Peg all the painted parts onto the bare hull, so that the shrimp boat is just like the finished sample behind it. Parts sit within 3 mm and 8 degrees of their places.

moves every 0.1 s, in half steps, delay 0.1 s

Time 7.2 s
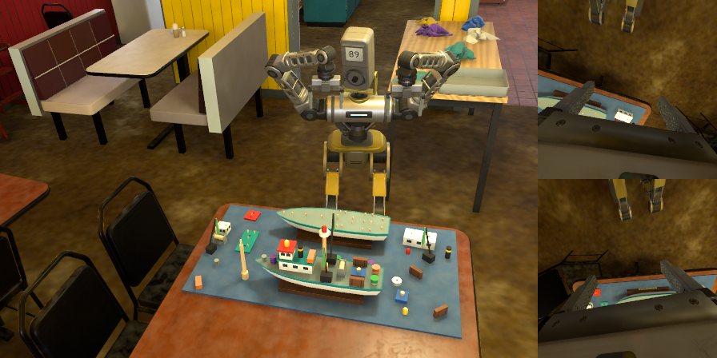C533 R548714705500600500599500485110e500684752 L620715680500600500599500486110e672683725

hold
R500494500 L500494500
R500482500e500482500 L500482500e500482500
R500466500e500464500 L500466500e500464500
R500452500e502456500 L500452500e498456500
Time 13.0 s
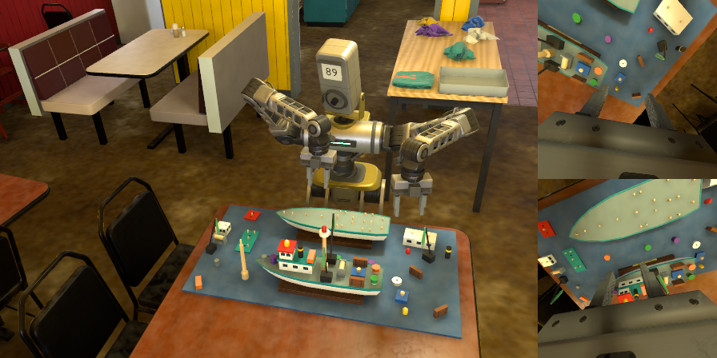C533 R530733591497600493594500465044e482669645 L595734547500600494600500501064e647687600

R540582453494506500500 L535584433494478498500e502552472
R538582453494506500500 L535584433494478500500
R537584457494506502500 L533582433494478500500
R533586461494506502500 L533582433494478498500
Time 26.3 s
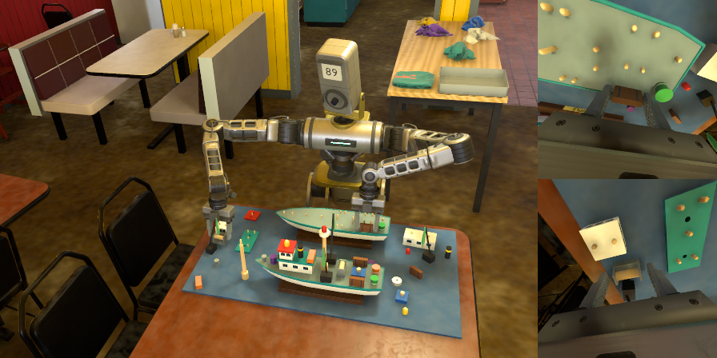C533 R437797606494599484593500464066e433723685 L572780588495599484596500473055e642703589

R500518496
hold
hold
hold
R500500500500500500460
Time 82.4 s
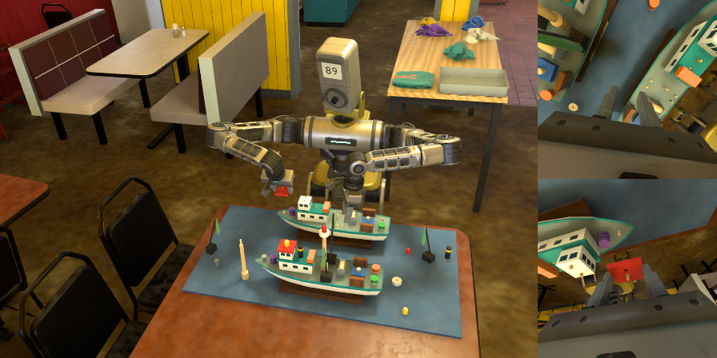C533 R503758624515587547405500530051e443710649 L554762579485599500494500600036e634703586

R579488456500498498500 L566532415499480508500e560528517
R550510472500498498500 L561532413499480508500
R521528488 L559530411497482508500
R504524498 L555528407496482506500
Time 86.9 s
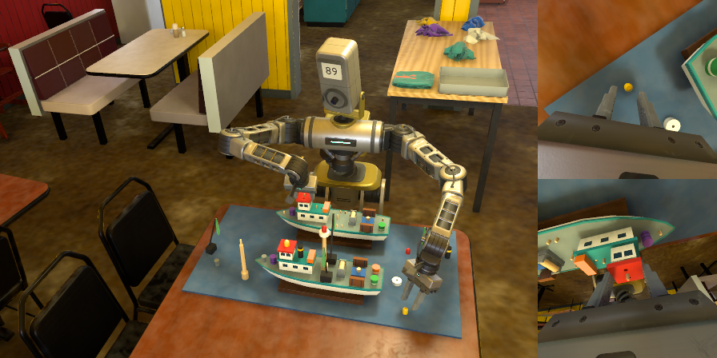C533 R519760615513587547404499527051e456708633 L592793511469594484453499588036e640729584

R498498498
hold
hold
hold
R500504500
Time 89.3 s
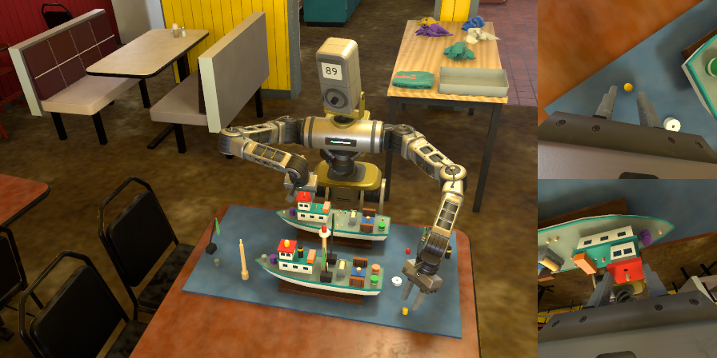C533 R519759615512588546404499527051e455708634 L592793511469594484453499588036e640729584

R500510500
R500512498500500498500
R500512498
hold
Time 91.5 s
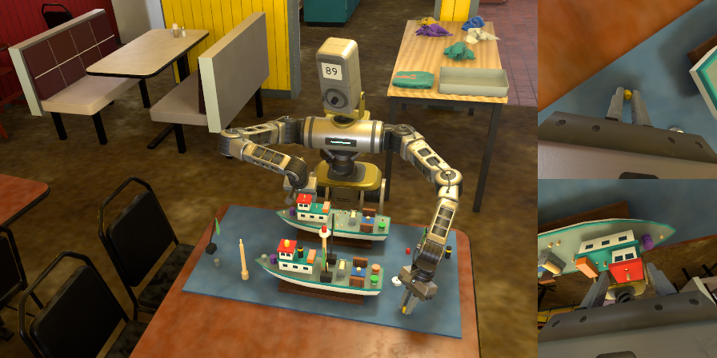C533 R518760613514588546404501528066e455709633 L589797510469594484453499588014e636732583

R450484430494520502500 L480412530
R442520422492528505500 L467416547500502500500
R442552426490532505500 L459424561500504500500
R449574436490534505500 L453436570
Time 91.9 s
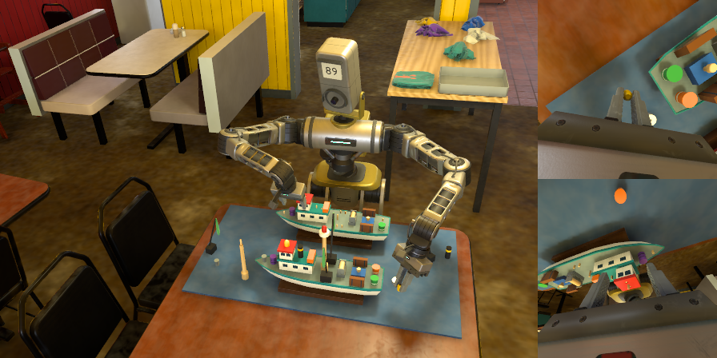C533 R508759598519590540410500543066e455709634 L584779518469594484454500589014e642723585

R456586445490534507500 L450446574502502500500
R462594453490532507500 L446452578502504500500e509464509
R471600462490530507500 L444456581
R482594477494524504500 L444460583502504502500
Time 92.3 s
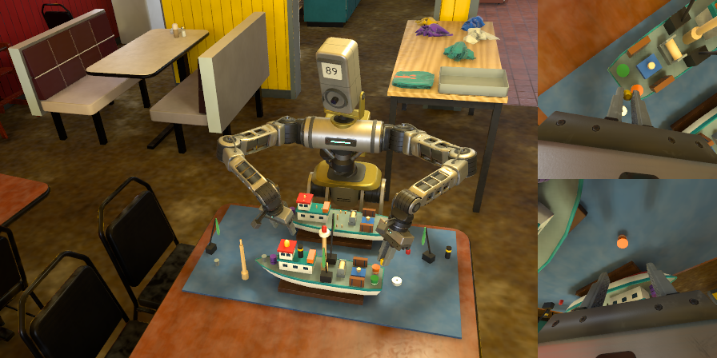C533 R499778587523593529423500564066e453716634 L573767535469594485456500590014e646715587

R498578494496512502500e502526494 L444462583
R506552504498504502500 L444462583500504500500
R506524506 L442464583500504500500
L440470583502504500500
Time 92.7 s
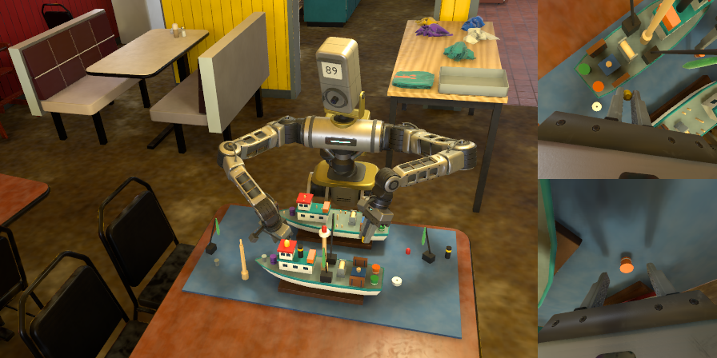C533 R498792585524594525428499570066e452722633 L561759553469594486458500591014e646709588

L440474585502504500500
L441478587500504500500
L441480587500504500500e456464497
L441484587
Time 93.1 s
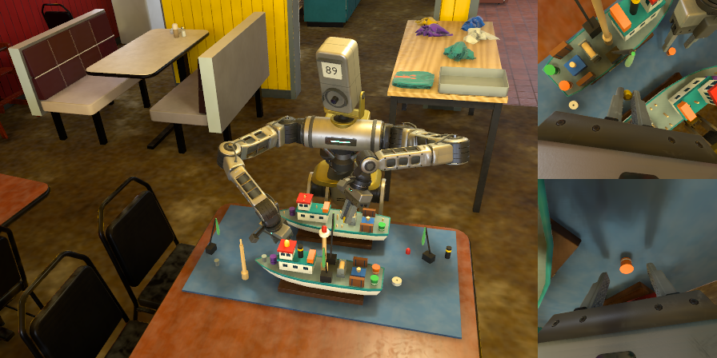C533 R498792585523594525428500570066e452723633 L550754569468594487460500592014e639703587

L441488587500504500500
L441490587
L441490587
L441492589502504500500
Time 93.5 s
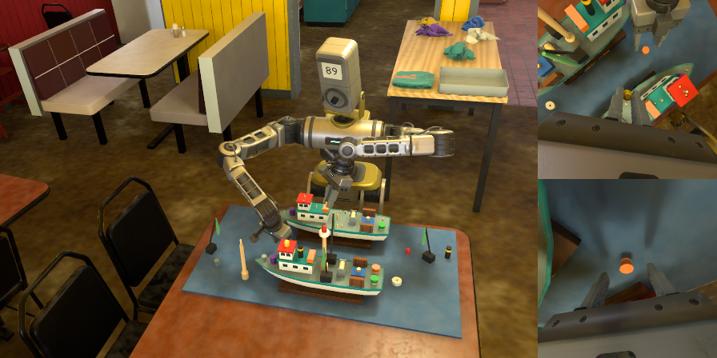C533 R498792585523594525428500570066e452723633 L536751590468594487462500593014e626695587

L439492587
L442496583e423470518
L446504578500502502500e425474522
L460516559
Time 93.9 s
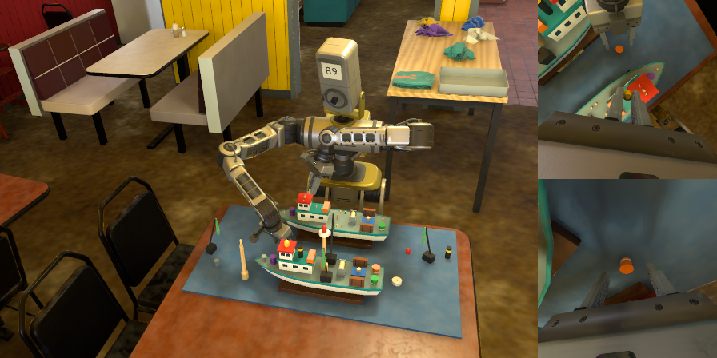C533 R498792585523594525428499570066e452723633 L523750609468594488464500593014e609689589

L480528530
L494528506
hold
L500504500
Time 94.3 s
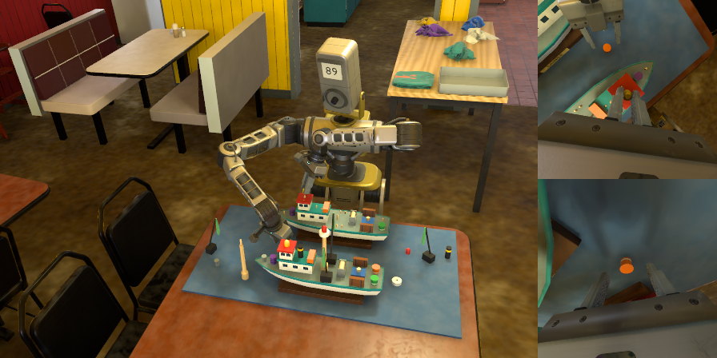C533 R498792585523594525428500570066e452723633 L519754615468594488465500594014e601688591

hold
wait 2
L498502500
L498506498500500498500
L498510498
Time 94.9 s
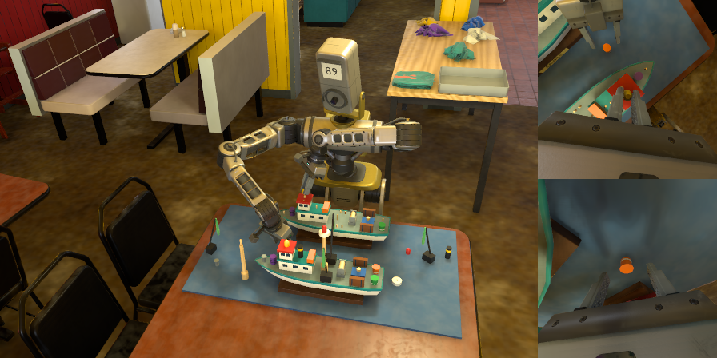C533 R498792585523594525428500570066e452723634 L519755615468594488465499594014e600689591

L500512500
L500512500
L500510500
L500510500
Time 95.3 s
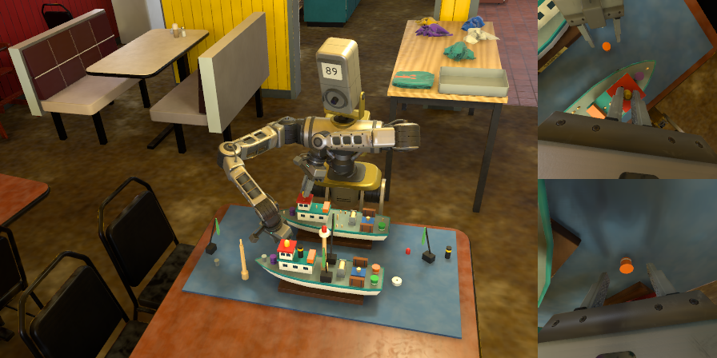C533 R498792585523594525428500570066e452723634 L519757615468594488465500594014e599690591

L500512500
L500512500
L500508500
hold
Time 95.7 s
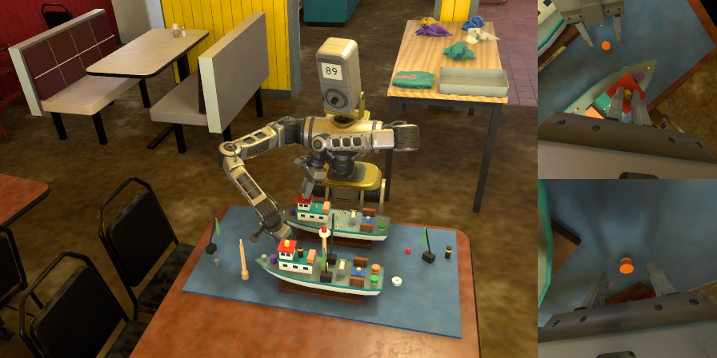C533 R498792585523594525428500570066e452723634 L519760615468594488465500594014e599690590

hold
L500500500
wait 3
R504514504500500500478 L500500500500500500516
R508530505
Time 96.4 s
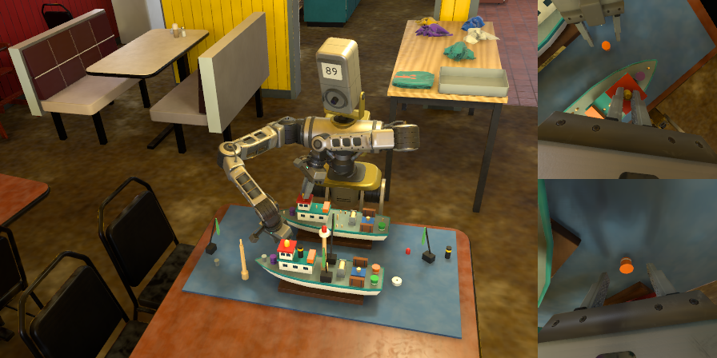C533 R498792585524594525428500570066e452723634 L519760615468594488465500594014e599690590

R511536507
R509530507498500498500
R504518506
hold
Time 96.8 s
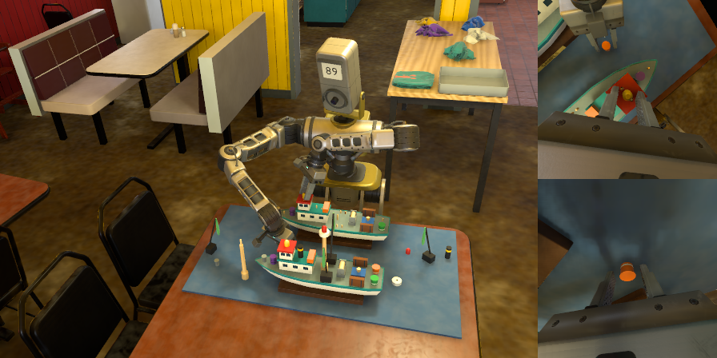C533 R500799587524594524428501570044e453726633 L519760615468594488465500594030e599690590

hold
hold
R500500500500500500460 L500500500500500500505
R500500500500500500460
R500500500500500500460
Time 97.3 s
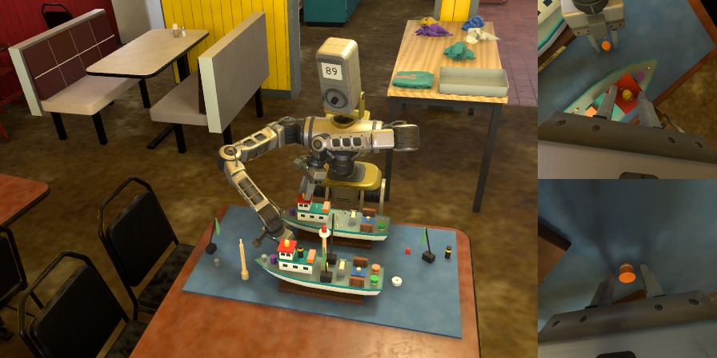C533 R500800587524594524428501570044e452726633 L519760615468594488465500594035e599690590

R500500500500500500490
R500500500500500500490 L512488499
R500500500500500500490 L532464498
R502480500 L560460491
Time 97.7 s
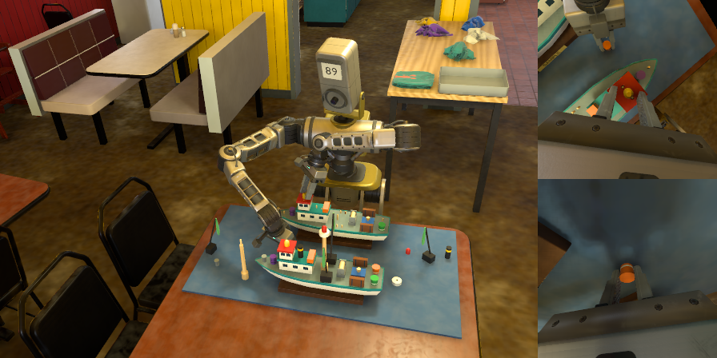C533 R500800587524594524428501570023e452726633 L520759615468594488465500594035e600690590

R506448502 L585478479500500498500
R518422503 L600498470502498496500
R537412505500502500500 L604510466502496496500
R557416510 L604518464502496496500e611524507
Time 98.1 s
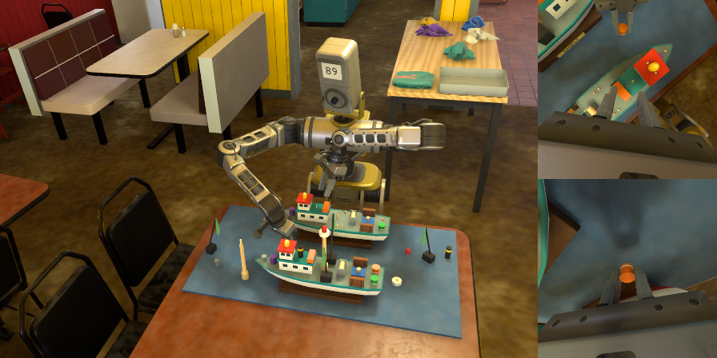C533 R503788587524594523429501570023e452722634 L539754610470595488464500593035e618690589

R571426513502502500500 L602520464502496494500
R583438514502504500500 L602520464502498494500
R591450515500506500500 L602520464502498494500
R598460517500506500500 L602518464502496496500
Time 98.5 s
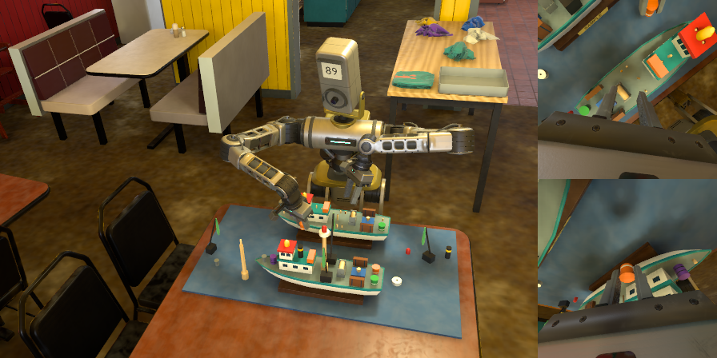C533 R519772590525594523430500572023e456714631 L561758602473596489462500592035e643697592

R600464518e552470468 L602518464502496496500
R600472518500504500500 L602520464502496494500
R602478518500506500500 L602520466504496494500
R604484518500506498500 L602518464502496494500
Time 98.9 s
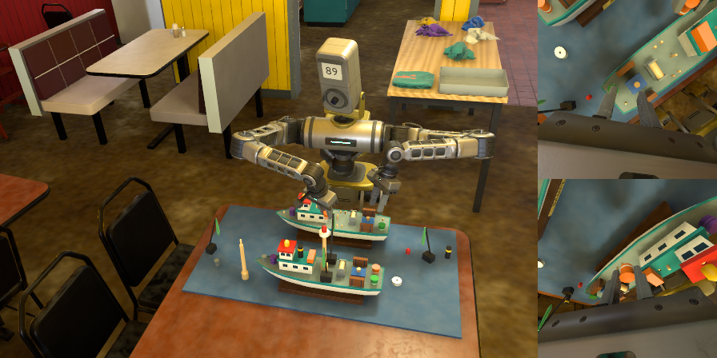C533 R538766593525594522433500574023e467708624 L580762595476596489459500591035e666709603

R604490518500504498500 L603518462502496496500
R604496518500504500500 L602518464502496496500
R604502518500504500500 L602520464502496494500
R604508518500504500500 L602518464502496494500
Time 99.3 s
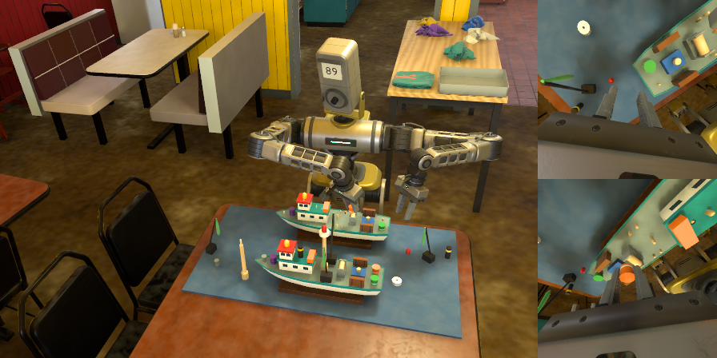C533 R564764598525594522436500577023e482705617 L605766586479597491457499590035e680721620

R604512516500504498500 L602518464
R595524515500504498500 L600520464502498496500
R579540514500504500500 L600526464502498494500
R555548510 L593538463500498496500e507520534
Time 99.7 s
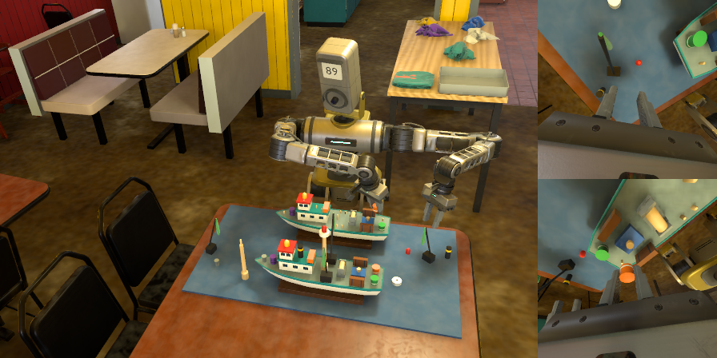C533 R585768601526594521438500578023e501706613 L627771578482598492455499589035e686728633

R526544504 L584554465500496496500e504518524
R506532502 L558562471e501508512
L525562482500500498500e498500498
R498504500 L503548492e498502494
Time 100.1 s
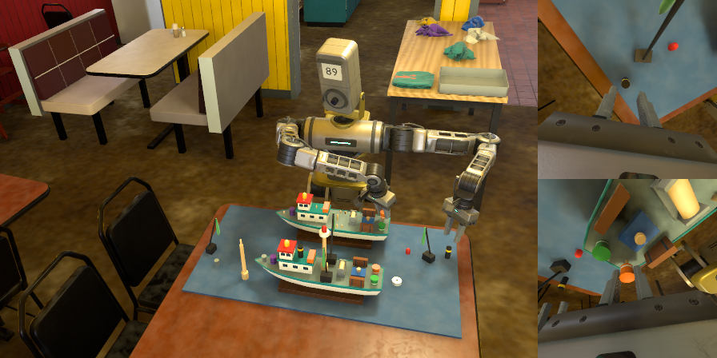C533 R590776602526594521438500579023e508710611 L642782571485598492453500588035e687731638

L498522496e500500496
hold
hold
L498500500
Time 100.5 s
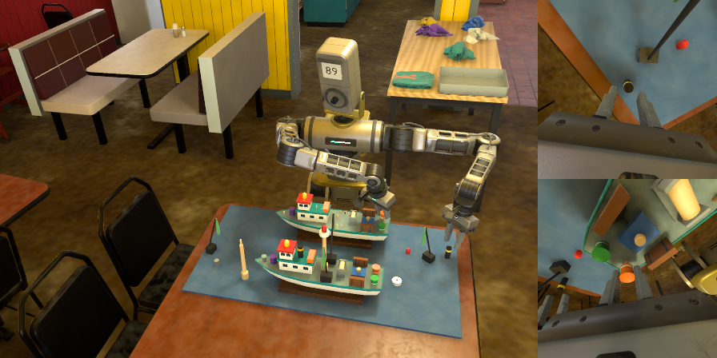C533 R590776602526594521438500579023e508710611 L642787571485599492453500588035e687731637

R500500502500500498500
R498500502500500496500
R498502502
R500506500500500498500
R500512500
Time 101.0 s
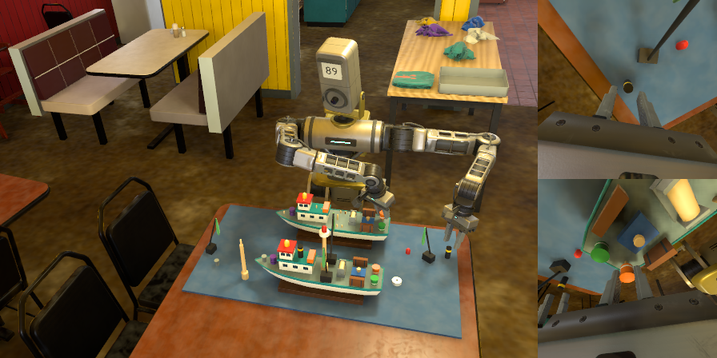C533 R590776602528594521438501579023e507710611 L642787571485599492453500588035e687731637

R500512500
R500512500
R500512500
R500512500
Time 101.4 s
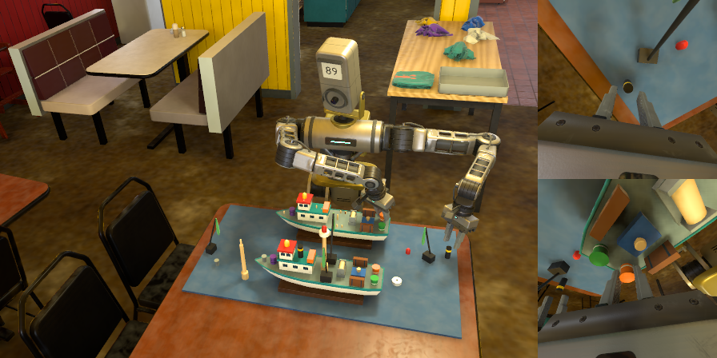C533 R590778602529594521438501579023e507712611 L642787571485599492453500588035e687731637

R500508500
R500504500
hold
hold
R498502500500500500512 L496528498
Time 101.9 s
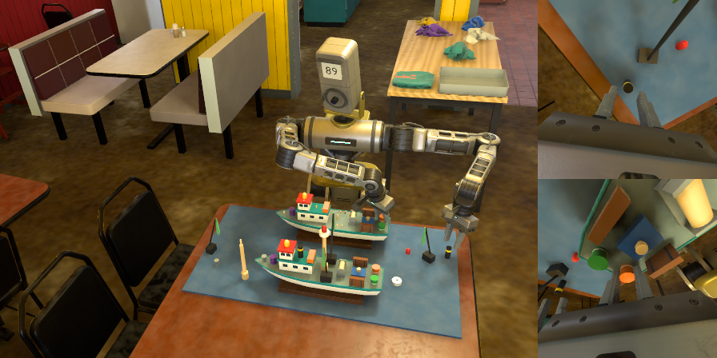C533 R590780602529594521438501579023e507712611 L642787571485599492453500588035e687731637

L492554497
L492554497
L494536496
L496518498
